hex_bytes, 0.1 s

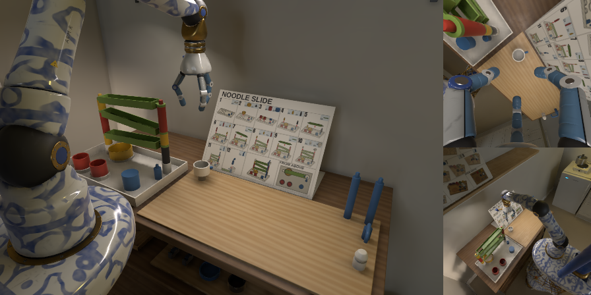R -76 270 857, 0 100 0, 99 0 -12, 68, tips 0 -42 146, 36 21 146, -36 21 147. Base. Camera 554, 0 44 90, 100 0 0

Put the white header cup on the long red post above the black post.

7F481A8D580580B80485C800800800800800800800800800800800800
